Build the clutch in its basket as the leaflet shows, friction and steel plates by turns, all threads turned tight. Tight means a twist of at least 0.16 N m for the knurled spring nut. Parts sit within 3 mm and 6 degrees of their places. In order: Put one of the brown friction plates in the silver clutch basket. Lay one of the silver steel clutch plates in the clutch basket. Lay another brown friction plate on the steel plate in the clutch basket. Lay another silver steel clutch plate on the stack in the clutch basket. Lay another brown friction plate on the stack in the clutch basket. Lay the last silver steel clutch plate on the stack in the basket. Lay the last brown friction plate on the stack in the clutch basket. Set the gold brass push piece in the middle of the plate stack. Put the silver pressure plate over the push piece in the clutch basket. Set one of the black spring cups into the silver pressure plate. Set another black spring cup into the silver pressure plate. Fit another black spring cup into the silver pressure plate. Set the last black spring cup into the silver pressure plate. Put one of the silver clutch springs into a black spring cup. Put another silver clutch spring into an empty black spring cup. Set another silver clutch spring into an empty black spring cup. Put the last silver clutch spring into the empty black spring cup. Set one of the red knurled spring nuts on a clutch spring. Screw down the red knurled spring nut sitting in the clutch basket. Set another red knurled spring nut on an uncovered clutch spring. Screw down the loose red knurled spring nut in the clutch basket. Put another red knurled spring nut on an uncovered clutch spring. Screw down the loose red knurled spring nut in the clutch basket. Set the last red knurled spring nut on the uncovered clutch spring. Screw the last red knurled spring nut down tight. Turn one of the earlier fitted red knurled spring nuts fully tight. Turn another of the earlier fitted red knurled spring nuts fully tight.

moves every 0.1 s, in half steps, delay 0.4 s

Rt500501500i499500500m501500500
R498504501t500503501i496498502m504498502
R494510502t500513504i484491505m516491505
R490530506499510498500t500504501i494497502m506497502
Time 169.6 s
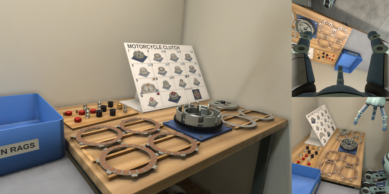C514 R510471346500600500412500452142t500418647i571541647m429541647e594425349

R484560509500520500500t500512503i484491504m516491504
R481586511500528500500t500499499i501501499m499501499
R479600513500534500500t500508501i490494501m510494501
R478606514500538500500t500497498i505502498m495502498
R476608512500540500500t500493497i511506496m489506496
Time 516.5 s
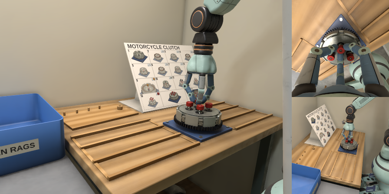C514 R546540417500600500591500458019t500483646i517509646m485509646e578423359

R500500500501380502500
R500500500501380502500
R500500500500380500500
R500500500500380500500
R500500500500380500500
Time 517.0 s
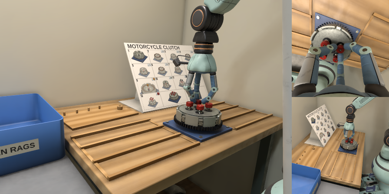C514 R546540417499600500578500562022t500482646i518508646m484510645e579423359

R500500500500380500500t500498500i500501500m499500501
R500500500501380502500
R500500500501380502500
R500500500500380500500i500501500m499500500
R500500500500380500500
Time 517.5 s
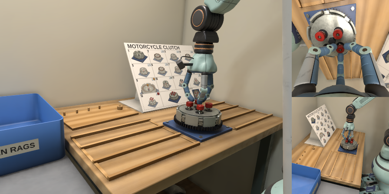C514 R546540417500600500478500598022t500481646i518508646m484510646e578423359

R500500500500380500500m499500500
R500500500502380499500
R500500500501382502500t500499500i500501500
R500500500501380502500
R500500500500378500500
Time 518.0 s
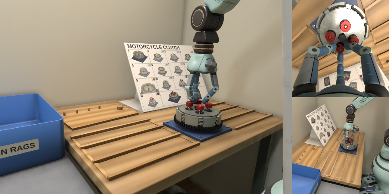C514 R546540417499600500403499523025t500479646i518510646m483510646e578423359

R500500500500378500500
R500500500500382500500
R500500500501382502500
R500504500501380502500
R500506500503388500500
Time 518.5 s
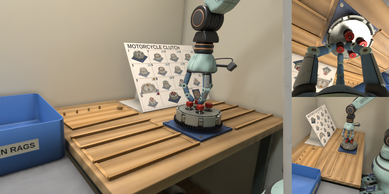C514 R546540417499600500437499423026t500479646i518511646m483510646e578423359

R500504500502428499500
R499502498500474500500m498503501
hold
R502502499
Rm497505502
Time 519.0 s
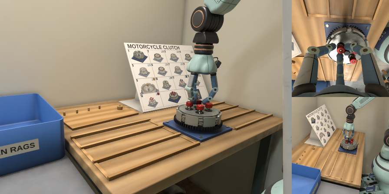C514 R546540417500600500527500404024t500479646i518511646m483508646e578423359

Rt500505500i497498500m502501501
R500502497500506500500m503501501
R499502498500516500500i496497500m504500501
R500502500500540500500t500505500i496497500m499502500
R501502502499564498500t500503499i496498498m503498498
R500502500499576498500t500510495i487493493m512492493
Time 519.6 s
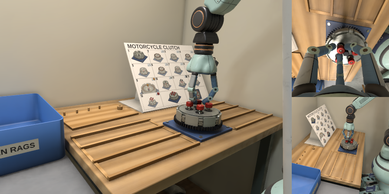C514 R546540417499600500528500404022t500481646i517510646m484508646e578423359

R500500500502578499500t500516490i479489486m521487486
R500500500502580499500t500518489i477488484m523487485
R500500500500578500500t500517491i477488485m522488486
R500498500498578501500t500511495i484492491m515492492
R500498500500578500500t500513493i482491489m517491490
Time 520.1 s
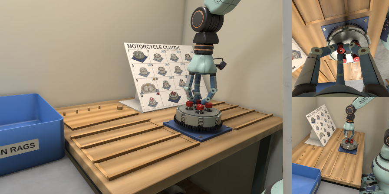C514 R546541417499600500479500402016t500484646i515508646m486507645e578423359

R500498500500578500500t500511494i484492491m515492492
R499500498500578500500t500512494i483491490m516491491
R499500498500578500500i484492491m515492492
R500498500497576500500t500514493i482491489m517491490
R500498500497578500500t500516492i479490488m519490488
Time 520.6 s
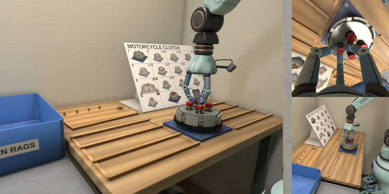C514 R546541417500600500420500441015t500485646i514508646m487506645e578423359

R499500498500578500500t500517491i477489486m522489486
R499500498500576500500t500516492i479490487m519490488
R499498498500576500500t500517490i478489485m522489486
R499498498500578500500i478488486
R499500498500578500500m522490486
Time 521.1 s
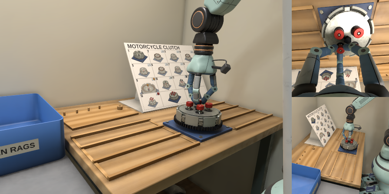C514 R546541417500600500400500509015t500485646i514508646m487506645e578423359

R497498500500578500500t500517491
R497498500500578500500
R498498501498578501500
R498498501498578501500
R497500500500578500500
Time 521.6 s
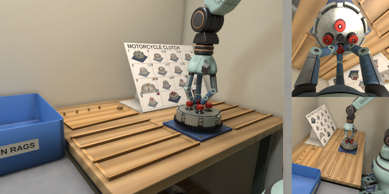C514 R546541417500600500432500573014t500485645i513508646m486506645e578423359

R497500500500576500500
R498498501500578500500
R498498501500578500500
R498498501500578500500
R497500503500578500500
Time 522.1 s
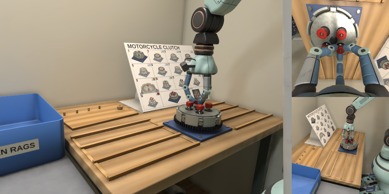C514 R546541417500600500497500600014t500485645i514508646m486506645e578423359

R497500503500578500500
R497498503500578500500
R498498501500580500500
R500498503500578500500
R498500504500578500500i476491485m520486486
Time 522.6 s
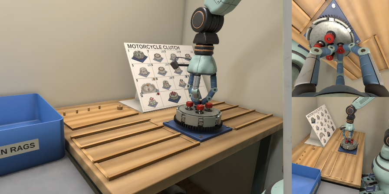C514 R546541417500600500558500581015t500485646i514507646m487507645e578423359

R500500503500580500500
R498498501500578500500i475496486m517482486
R500498500500578500500i474498486m516479486
R501500502500578500500i473500486m515477486
R501500502500578500500
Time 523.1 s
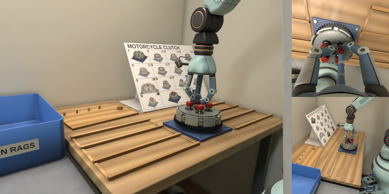C514 R546541417500600500599500515014t500485645i515503645m489511645e578423359

R500498500500578500500i472501486m514476486
R500498500500574500500i472502486m514475485
R500498500500546500500
R500498500502518499500t501516491i472504486m513473485
hold
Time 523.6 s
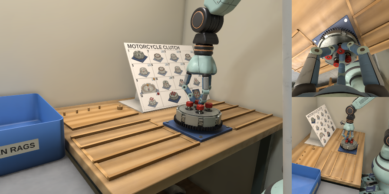C514 R545541417499600500584501446014t500486645i515502645m490512645e578423359

Rt501516491i471505486m512472484
R500500500500500500500
hold
hold
hold
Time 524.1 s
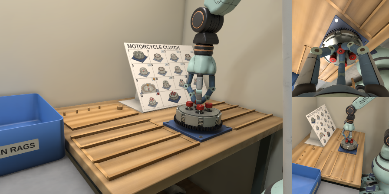C514 R546541417499600501566501425014t500486645i515503645m489512645e578423359

hold
R499500498t501509496i485499493m512487492
R497498497t500501500i498500500m501499500
R497494497499502498500t500498500i502501500m499501500
R499492498t500496500i502503500m496501500
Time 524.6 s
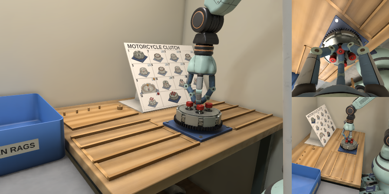C514 R546541417499600500567501426014t500486645i514504645m487510646e578423359

hold
hold
R500498500
hold
R500498500i499500499
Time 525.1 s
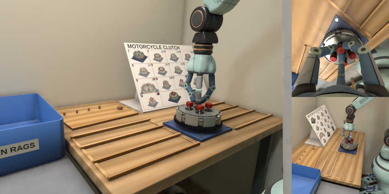C514 R545540417500600500566500425021t500483646i518505646m486512646e578423359

R502486499
R503474495500496500500
R514472480500482500500t500499500i501502500m499500500
R527478467500462500500t500498500i501503501m498499500
R523488472500442500500t500498501i501504502m497499501
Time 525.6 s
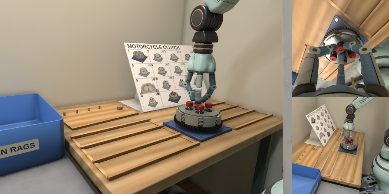C514 R545539417500600500566500425023t500481646i518506645m484513646e579422358

R512498487500424500500t500498501
R505502496500412500500
R502502496500406500500i500501500
R505502493500402500500
R505502493500396500500
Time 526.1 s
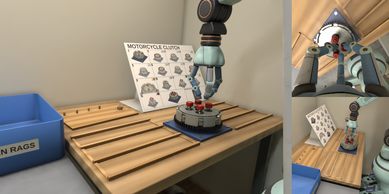C514 R550534411500600500587500451026t500479646i519509646m482512646e583421349

R505502493500394500500
R503502495500392500500
R505502496500394500500
R505504496500396500500
R505506496500400500500
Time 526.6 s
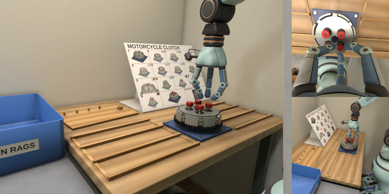C514 R551534410500600500592500539027t500479647i519510647m482512647e584421348

R503506497500406500500
R503504497500412500500
R500504497500422500500
R499502498500442500500
R500502500499464498500
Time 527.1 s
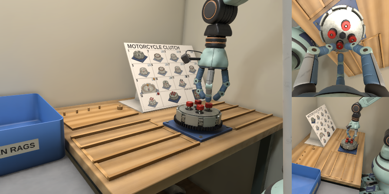C514 R552535409500600500521500598027t500479647i519510647m482512647e584421348

R501500502500484500500
R500500500500496500500
hold
hold
R500506500
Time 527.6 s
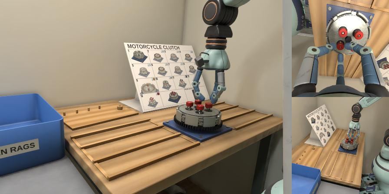C514 R552536409500600500468500595027t500479647i519510647m482512647e584421348

R501510502
R500516503
R498518501
R500514500
R500508500
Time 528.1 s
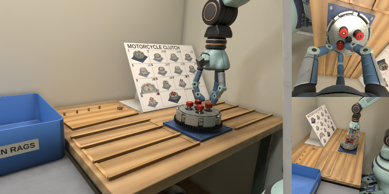C514 R552537408500600500467500594027t500479647i519510647m482512647e584421349

R500504500
hold
hold
R500500500500506500500t500505500i496498500m504497500
R500500500500516500500
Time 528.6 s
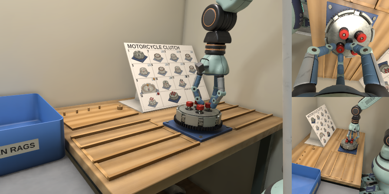C514 R552540409500600500467500594027t500479647i519510647m482512647e583421351

R500500500500532500500t500505500i495498500m504497500
R500500500500546500500t500501500i495498500m504497500
R500500500500554500500i499500500m504497500
R500500500500556500500t500505498i495497498m504497498
R500500500500556500500t500513494i487492492m513492492
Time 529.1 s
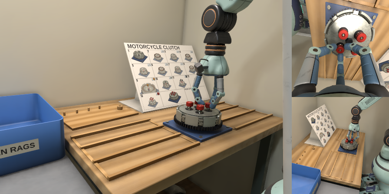C514 R552540409500600500475500597020t500482647i516509647m484509647e583421351

R500500500500556500500t500516492i483490489m516489489
R500500500500556500500
R500500500500556500500
R500498500500556500500t500515493m515488490
R500498500500556500500i484490490
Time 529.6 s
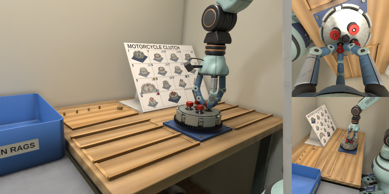C514 R552540409500600500520500598016t500483647i514508647m487509647e583421351

R500498500500556500500t500516492i484489490m516487489
R500498500500556500500i483489490
R498498501500556500500i483489489m517487488
R498498501500554500500t500517492m517486488
R498498501500556500500t500518491i481488488m518485487
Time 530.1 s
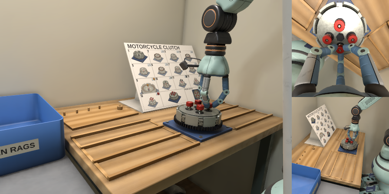C514 R552541409500600500570500571015t500484646i513508646m488509646e582421351

R498498501500556500500t500520490i479486486m520484485
R498498501502556499500t500520489m521484484
R498498501502556499500
R498498501500556500500t500519489m519482484
R500498503500554500500
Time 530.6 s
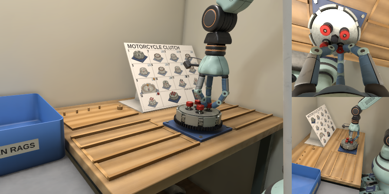C514 R552541409500600500596500527015t500484646i513508646m487509646e582421351

R498498504500542500500i475490484m516480485
R500498503500526500500i475492485m516479486
R500498503500520500500
R500498500500518500500t500519490i476494486m517478485
R500498500500518500500
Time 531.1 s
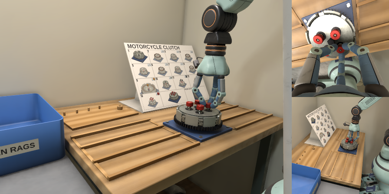C514 R552541408500600500597500477015t500484646i515504646m490511646e582421351

R500498500500522500500i475496486m517476484
R500498500502534499500
R500498500502546499500i475498486m516475484
R500498500500540500500
R500498500500528500500i474501487m515473484
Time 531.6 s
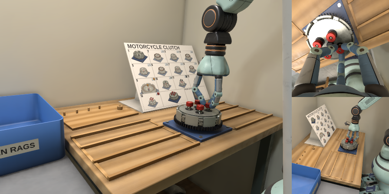C514 R552541409500600500591500459014t500485646i514503646m489511646e582421351

R500500500500494500500i474503487m514472483
Rt501518490i473504487m513470483
hold
Rt501518490i473505487
hold
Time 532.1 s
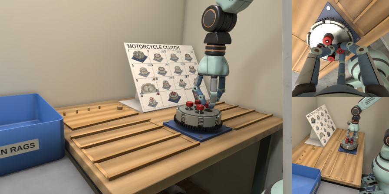C514 R552541409500600500576500435014t500485646i515501645m490513646e582421351

Rt501512494i481503492m510480490
Rt500503499i496501499m502495499
R499498498t500498500i501501500m499500500
R499494498t500496500i503502500m497501500
R499492498t500496500i503503500m495501500
R500494500
R500498500t500499500m498501500
Rt500499500i501502500m498500500
Rt500499500i501504500m498498500
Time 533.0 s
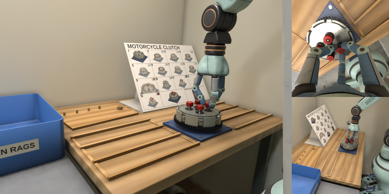C514 R552540409500600500580500440020t500482646i518502646m488514646e583421350

R500494500t500498500i500505500m497498500
R497480500i500505500m497498500
R486470502500492500500i500503501
R457476505500470500500i500502501
R441486508499448498500
R458496507499430498500m500499500
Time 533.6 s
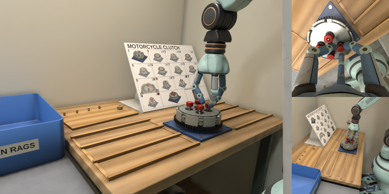C514 R552538409500600500580500440026t500479646i519508646m483512646e584421349

R483500502500420500500
R494500500500410503500
R493502501498404501500
R491502502498400501500
R491502502498396501500
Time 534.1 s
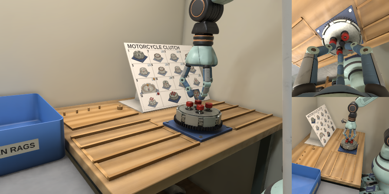C514 R542534410501600500598499479028t500478646i519511647m481511646e583421353

R493502501500392500500
R493502501500390500500
R493502501498390501500
R493504501498392501500
R493504501500396500500
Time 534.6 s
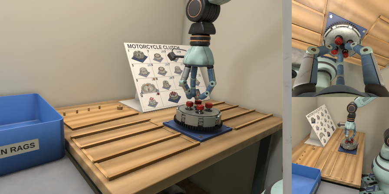C514 R540534410501600500576500565028t500478646i519511647m481511646e582422354

R493504501500396500500
R493504501498402501500
R494504500498406501500
R497504500500414500500
R497504500500428500500
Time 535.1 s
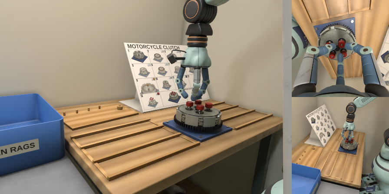C514 R538535410501600500486500599028t500478646i519511647m481511646e581422355

R498502501500448500500
R500502500500470500500
R500500500500486500500
R500500500
hold
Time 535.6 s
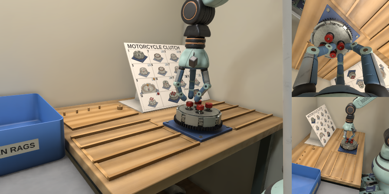C514 R537536410501600500421501561028t500478646i519511647m481511646e580422356

hold
R500504500
R500510503500500503500
R500516503
R500518500
R499514498
